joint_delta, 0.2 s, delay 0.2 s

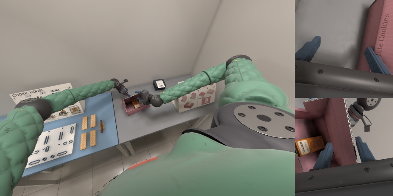R joints 69 66 -113 131 -26 -49 22, 640 -233 212, 86 33 -39, 42 -1 91, 51. L joints 72 9 -104 68 99 -42 -40, 829 -208 67, -1 -50 -87, -100 2 0, 99. Torso joints 925. Base. Head -29 50. Camera 132 -43 829, 55 -31 -77, -49 -87 0

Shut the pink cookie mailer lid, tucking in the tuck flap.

R428473518456297438569451 L502501499504498500504501 T499 B500500500
